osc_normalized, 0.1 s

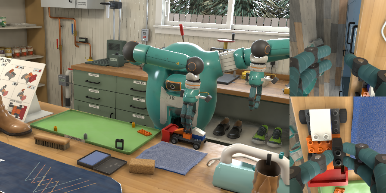R 479 59 99, 2 -3 -100, 95 -33 3, 10, tips 0 -13 145, 12 14 146, -12 13 147. L 401 314 172, 0 0 -100, 94 -35 0, 18, tips 0 18 146, 12 -18 147, -12 -16 147. Base. Camera 1728 71 541, -95 -15 -26, -17 99 4

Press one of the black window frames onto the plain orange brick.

[0.000, 0.000, -0.007, 0.000, 0.000, 0.000, 1.00, 0.000, 0.000, 0.000, 0.000, 0.000, 0.000, 0.000, 0.000, 0.000, 0.000, 0.000, 0.000, 0.000, 0.000, 0.000, 0.71, 0.000, 0.000, 0.000, 0.000, 0.000, 0.000, 0.000, 0.000, 0.000, 0.000, 0.000, 0.000]
